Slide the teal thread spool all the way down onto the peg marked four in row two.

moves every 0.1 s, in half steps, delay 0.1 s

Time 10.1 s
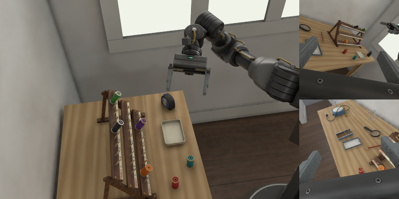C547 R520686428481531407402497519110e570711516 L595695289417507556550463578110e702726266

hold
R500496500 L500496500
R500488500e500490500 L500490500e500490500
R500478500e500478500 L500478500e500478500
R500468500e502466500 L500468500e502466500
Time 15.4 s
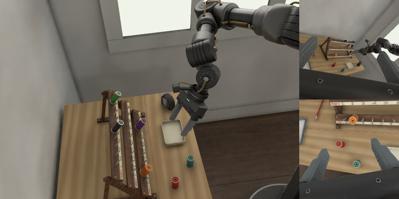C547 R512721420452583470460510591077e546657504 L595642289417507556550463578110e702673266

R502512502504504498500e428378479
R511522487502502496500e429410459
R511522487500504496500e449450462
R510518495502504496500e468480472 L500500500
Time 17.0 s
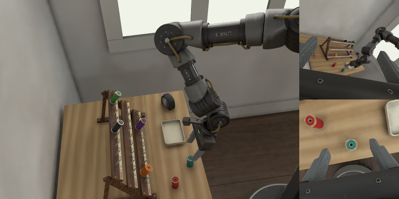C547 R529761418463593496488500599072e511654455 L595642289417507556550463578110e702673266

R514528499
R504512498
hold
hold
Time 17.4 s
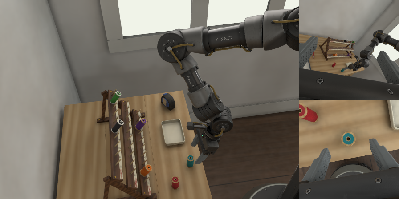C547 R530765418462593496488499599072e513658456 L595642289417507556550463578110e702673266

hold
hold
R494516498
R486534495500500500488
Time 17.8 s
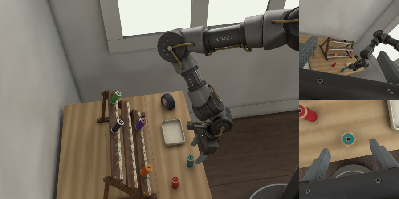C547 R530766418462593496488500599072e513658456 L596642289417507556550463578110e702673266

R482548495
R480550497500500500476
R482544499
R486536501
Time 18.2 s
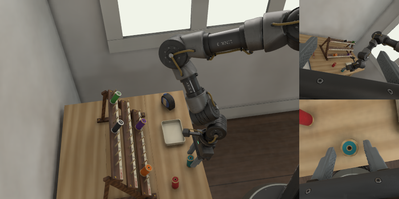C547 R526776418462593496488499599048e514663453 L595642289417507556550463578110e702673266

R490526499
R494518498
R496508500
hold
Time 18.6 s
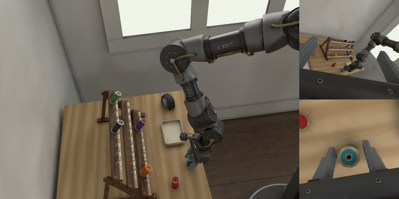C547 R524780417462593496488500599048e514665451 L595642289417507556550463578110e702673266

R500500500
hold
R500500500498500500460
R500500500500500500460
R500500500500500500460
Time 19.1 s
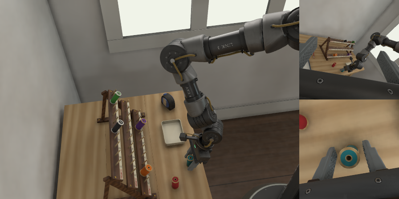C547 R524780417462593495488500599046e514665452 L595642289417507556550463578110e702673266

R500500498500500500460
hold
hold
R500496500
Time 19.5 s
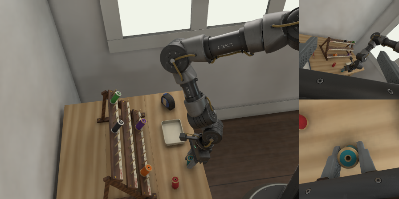C547 R524780417462593496488500599028e514665451 L595642289417507556550463578110e702673266

R500480500
R496458502498500504500
R486432503497500516500
R476414504498500524500e496460532
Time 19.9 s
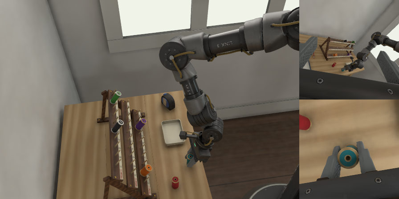C547 R523774417460592495488500599028e514661456 L595642289417507556550463578110e702673266

R468414506498500526500e499460538
R460424507496500526500e505466546
R456436507498500524500e507476538
R450444508498500524500e503484516
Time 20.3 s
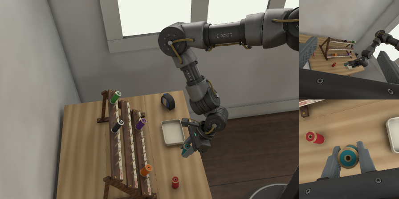C547 R517757419445583493488500599028e514653464 L595642289417507556550463578110e702673266

R446452506498500522500e500500498
R433454511498500524500e502510496
R415458514498500528500e508518505
R401466517496500532500e511518515
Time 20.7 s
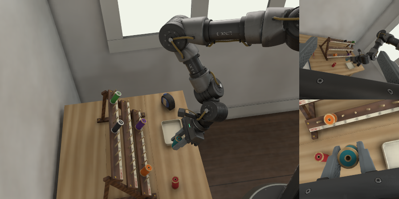C547 R505747421433573492488500599028e515654466 L595642289417507556550463578110e702673266

R399478517496500532500e511516515
R411488515498500528500e509514511
R430496509498500522500e509516509
R454500505499500514500e506512506
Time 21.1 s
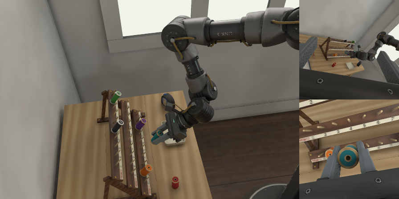C547 R487743424419558490488500599028e517657469 L595642289417507556550463578110e702673266

R480500501
R496498500500500502500
hold
hold
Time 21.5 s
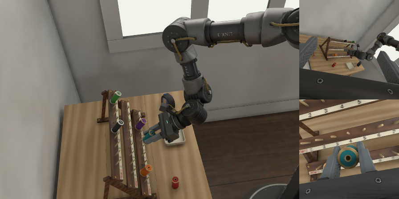C547 R483743424417554490488500599028e518657469 L595642289417507556550463578110e702673266

R480490497500500500504
R462478495
R460478495
R468486496
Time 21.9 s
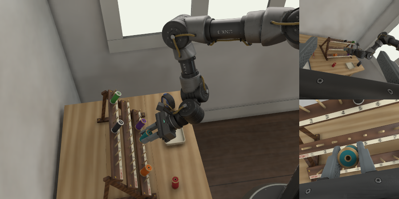C547 R477741423416554490488500599028e517652472 L595642289417507556550463578110e702673266

R478496498
R484506499
R488512499
R492512497
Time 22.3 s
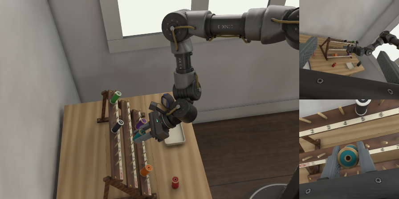C547 R472741423417554490488500599028e517651472 L595642289417507556550463578110e702673266

R494512498
R492512501
R492512501
R492512499
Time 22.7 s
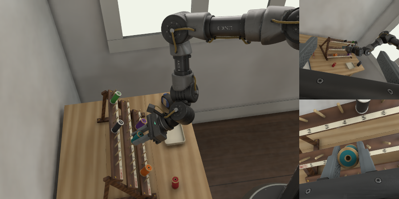C547 R471743422417554490488500599028e517652471 L595642289417507556550463578110e702673266

R490514499
R486518497
R486522497
R486522497
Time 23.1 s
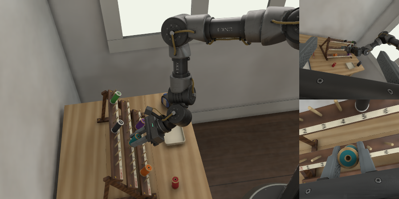C547 R468747422417554490488500599028e517654469 L595642289417507556550463578110e702673266

R488518499
R490514499
R492510501
R496508500
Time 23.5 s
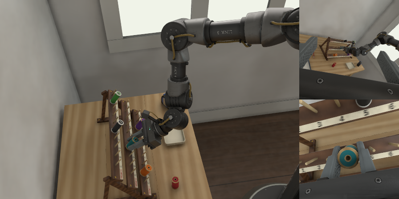C547 R466751422417554490488500599028e516656467 L595642289417507556550463578110e702673266

R498504500
hold
hold
R500500500500500500514
hold
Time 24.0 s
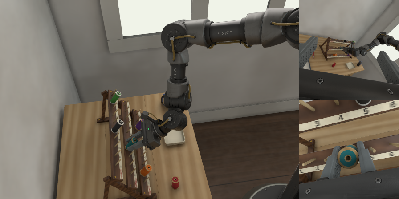C547 R465751422417554490488500599028e516657467 L595642289417507556550463578110e702673266

hold
hold
hold
hold
R508494499
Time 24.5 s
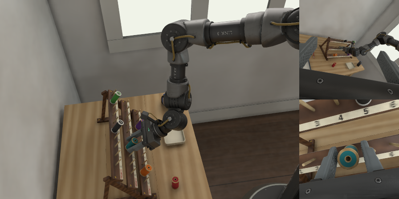C547 R465751422417554490488500599042e516657467 L595642289417507556550463578110e702673266

R522482502
R538464505
R553446508
R561436508
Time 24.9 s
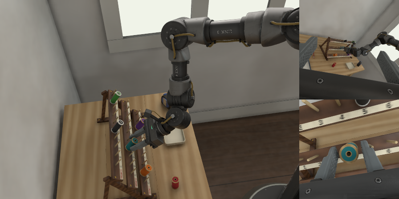C547 R471746422417555490488500599042e517653471 L595642289417507556550463578110e702673266

R563430507500500502500
R555436506
R540450505
R522470502
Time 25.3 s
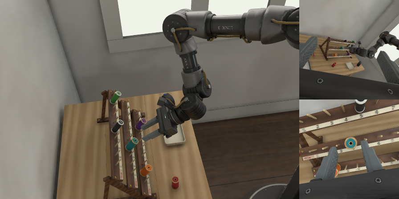C547 R483732424417555490488500599042e518652474 L596642289417507556550463578110e702673266

R508488501
hold
hold
hold
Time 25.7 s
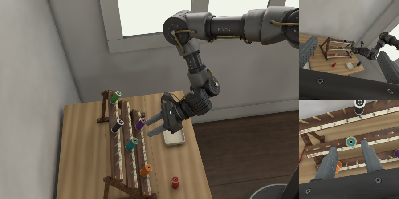C547 R485730424417554490488500599042e518653473 L595642289417507556550463578110e702673266

hold
hold
hold
hold
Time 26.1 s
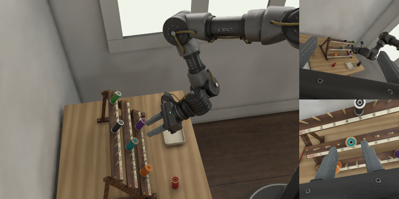C547 R485730424416554490488500599042e518653473 L595642289417507556550463578110e702673266

hold
hold
hold
hold
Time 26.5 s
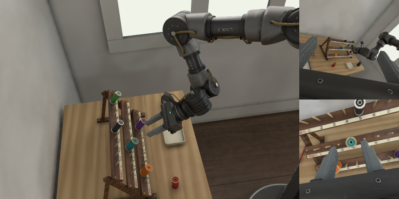C547 R485730424416554490488500599042e518653473 L595642289417507556550463578110e702673266

done
